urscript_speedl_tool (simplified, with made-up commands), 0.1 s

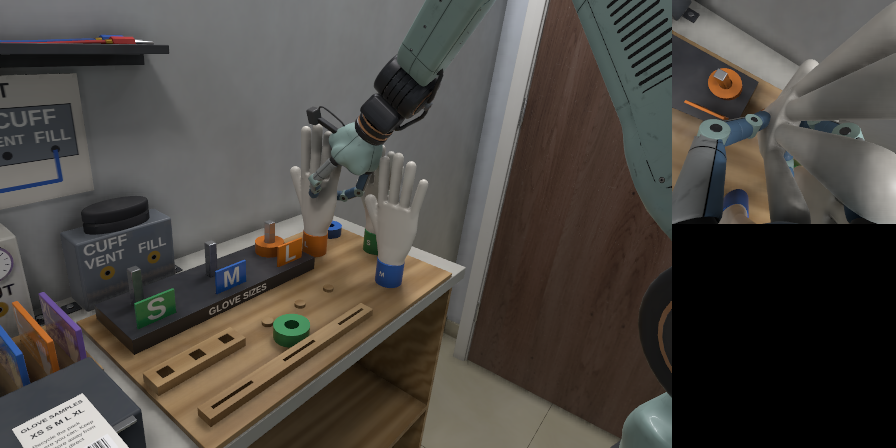R -1 281 801, -44 81 39, 66 0 75, 27, tips 0 -25 146, 14 12 144, -16 13 144. Camera 424, 3 40 92, 100 -7 0

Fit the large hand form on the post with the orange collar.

speedl(in_tool([0.068, -0.019, -0.084, -0.15, 0.09, 0.10]), a=5)
rq_move(235)
set_thumb([0.000, 0.013, -0.004])
set_index([0.014, -0.001, 0.003])
set_middle([-0.026, -0.010, 0.011])
